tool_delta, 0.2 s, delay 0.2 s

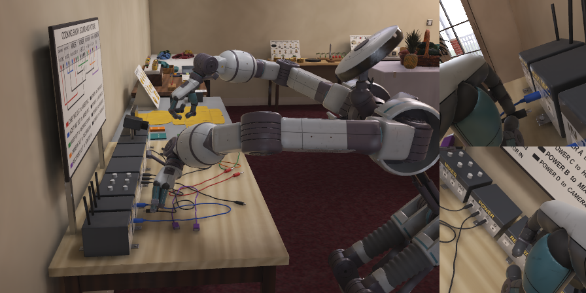R -155 473 1885, 0 100 0, -89 0 -45, 5, tips 24 40 133, 27 77 135, 9 54 92. L -216 658 1362, -27 89 -37, -10 36 93, 0, tips 25 -43 133, 27 -68 136, 9 -56 78. Base. Camera 702, 0 30 95, 100 0 0

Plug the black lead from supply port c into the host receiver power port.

R500500500500500500501t500500500i500500500m500501499 L513503516500495499501t502481489i504518488m500500500
